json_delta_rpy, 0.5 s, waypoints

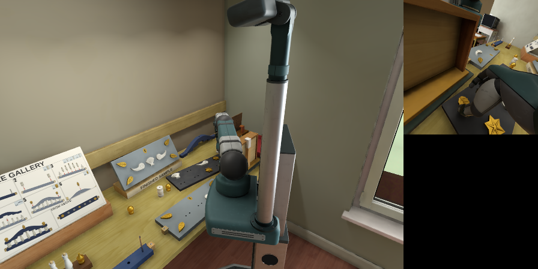R 146 -520 59, -39 11 -91, 26 96 0, 32, tips 15 15 124, 15 79 125, 7 43 74. Base. Camera -2 790 833, 20 -88 -42, -98 -21 -4

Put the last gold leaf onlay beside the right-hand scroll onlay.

{"arm": {"position": {"x": 0.8, "y": -3.9, "z": -8.0}, "rotation": {"roll": -0.3, "pitch": 0.1, "yaw": 0.2}, "grip": 0.31, "thumb": {"thumb_x": 0.0, "thumb_y": 2.5, "thumb_z": 0.0}, "index": {"index_x": 0.0, "index_y": -2.5, "index_z": 0.0}, "middle": {"middle_x": 0.0, "middle_y": -0.2, "middle_z": -0.7}}}
